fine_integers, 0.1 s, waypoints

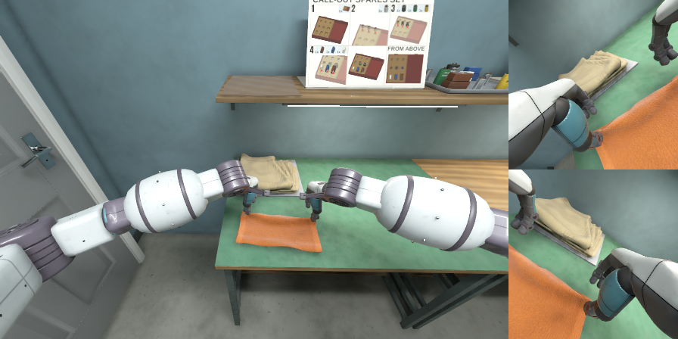R 706 -217 846, 0 -1 -100, 100 -6 0, 42, tips 21 27 153, 30 89 155, 6 89 155. L 738 18 844, 0 0 -100, -98 20 0, 43, tips 21 -27 153, 30 -89 155, 6 -90 154. Base. Head 0 37. Camera 225 1 1403, 80 0 -60, 0 -100 0
70588,-21735,84565,22833,21527,-153,4244,2090,2662,15301,2971,8950,15460,570,8944,15452,73804,1807,84371,19888,-24313,51,4267,2105,-2652,15289,2987,-8932,15486,595,-8985,15436,0,0,0,3,6477

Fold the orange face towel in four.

69089,-23735,87565,19656,24450,-50,4573,2094,2422,15301,2969,9111,15458,572,9107,15451,72805,-194,87371,16925,-26491,36,4553,2110,-2461,15291,2986,-9094,15484,597,-9147,15435,-7,8,3,-94,6455
